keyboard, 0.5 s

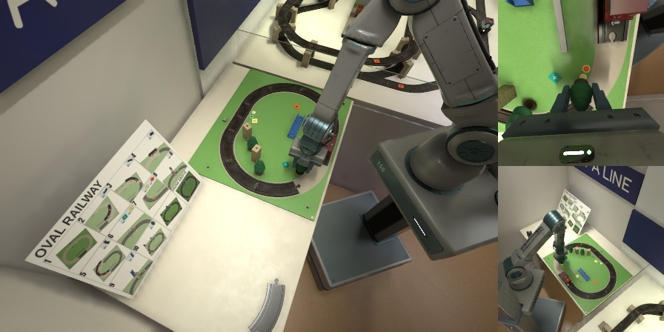R 203 765 448, -1 100 0, 92 1 -40, 41. Base. Camera 1617, 2 86 51, 100 -2 0

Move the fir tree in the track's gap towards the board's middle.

> a75 r7 w91 x6
